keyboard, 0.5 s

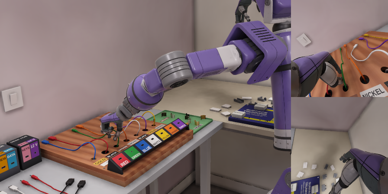R 519 208 1940, 9 88 -47, -22 47 85, 96, tips 15 -12 123, 21 106 124, 4 106 125, -13 107 122. L -163 567 1330, -12 98 16, 85 18 -50, 4, tips 15 -33 124, 16 -61 125, 7 -44 74, -10 -40 66. Base. Camera 645, -1 29 96, 100 5 0

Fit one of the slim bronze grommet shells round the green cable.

L> d5 f5 s1 e16 j2 x1
